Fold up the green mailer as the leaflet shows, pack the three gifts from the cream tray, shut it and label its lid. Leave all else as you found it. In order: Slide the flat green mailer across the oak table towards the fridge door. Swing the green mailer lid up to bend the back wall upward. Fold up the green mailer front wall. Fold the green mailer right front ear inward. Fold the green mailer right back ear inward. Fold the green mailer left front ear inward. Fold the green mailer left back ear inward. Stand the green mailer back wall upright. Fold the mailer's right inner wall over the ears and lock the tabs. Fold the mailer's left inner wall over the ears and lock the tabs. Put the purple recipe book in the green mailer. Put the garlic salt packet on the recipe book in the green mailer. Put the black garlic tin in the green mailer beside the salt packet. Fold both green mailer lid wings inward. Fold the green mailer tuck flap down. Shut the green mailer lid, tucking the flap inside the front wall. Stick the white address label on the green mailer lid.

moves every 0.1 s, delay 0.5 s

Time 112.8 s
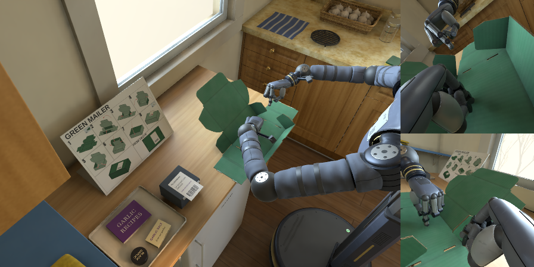C549 R583746509469582452408462494000t521544580i518546624m506543575r490540566l478539560e696710523 L562765478512596526461529413000t521456580i517452624m506456574r490460566l477461560e548704369

R501476492511489493500
R500492498504496497500 Li498490502
hold
hold
Ri499501500 Li498490502
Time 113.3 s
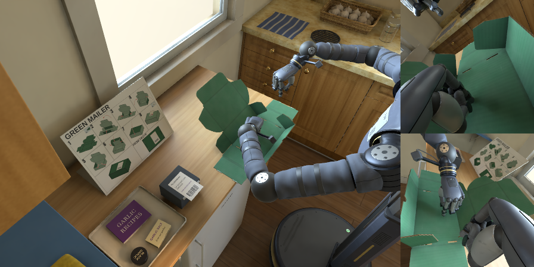C549 R588725503497598481411489456000t521544580i518548625m506543575r490540566l478539560e687694532 L562765477512596526461529413000t521456580i517451625m506456574r490460566l477461560e548704369

Rt498500510i498513503m500501504r500500501 Li498489502
Rt496487532i498541503m499510521r499502515l500499506 Li498488502
Rt497459542i499566493m498545540r498525542l499507529
Rt496430523i503570481m498578531r497562546l495542545
Rt496432498i506547479m499577511r498588522l492581523
